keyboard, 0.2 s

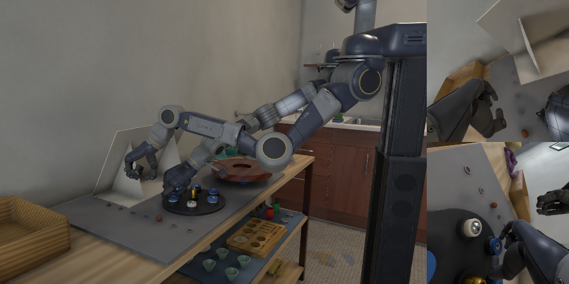R -141 412 1024, -37 87 33, -66 0 -75, 24, tips 16 19 107, 17 73 107, 6 44 68, -10 42 60, -22 40 55. L -219 317 920, 2 100 -1, 98 -2 -20, 9, tips 18 -30 106, 18 -64 108, 6 -43 74, -10 -41 66, -22 -39 59. Base. Camera 455, 0 20 98, 100 -1 0

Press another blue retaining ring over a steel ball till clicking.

R> index 0 1 0 middle 0 0 3 ring 0 0 2 little 0 0 1 L> x1
